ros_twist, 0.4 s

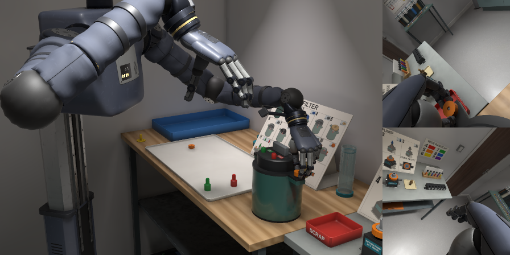R 449 -278 1361, 0 0 -100, 100 0 0, 96, tips 15 -12 123, 21 106 124, 4 106 125, -13 107 122, -28 104 102. L 587 171 1034, 1 0 -100, -55 84 0, 19, tips 14 -30 124, 24 -66 126, 6 -62 124, -10 -41 57, -22 -42 51. Base. Camera 667 -1116 1578, -30 90 -31, 95 31 -1

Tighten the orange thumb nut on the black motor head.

right_twist: {linear: {x: 0.000, y: 0.000, z: 0.000}, angular: {x: 0.00, y: 0.00, z: 0.00}}
right_gripper: {position: 0.096}
right_thumb: {thumb_x: 0.000, thumb_y: 0.000, thumb_z: 0.000}
right_index: {index_x: 0.000, index_y: 0.000, index_z: 0.000}
right_middle: {middle_x: 0.000, middle_y: 0.000, middle_z: 0.000}
right_ring: {ring_x: 0.000, ring_y: 0.000, ring_z: 0.000}
right_little: {little_x: 0.000, little_y: 0.000, little_z: 0.000}
left_twist: {linear: {x: 0.001, y: 0.000, z: 0.000}, angular: {x: 0.02, y: 0.00, z: -1.79}}
left_gripper: {position: 0.004}
left_thumb: {thumb_x: -0.002, thumb_y: 0.002, thumb_z: 0.002}
left_index: {index_x: 0.000, index_y: 0.005, index_z: -0.004}
left_middle: {middle_x: 0.000, middle_y: 0.000, middle_z: 0.000}
left_ring: {ring_x: 0.000, ring_y: 0.000, ring_z: 0.000}
left_little: {little_x: 0.000, little_y: 0.000, little_z: 0.000}
cmd_vel: {linear: {x: 0.000, y: 0.000}, angular: {z: 0.000}}
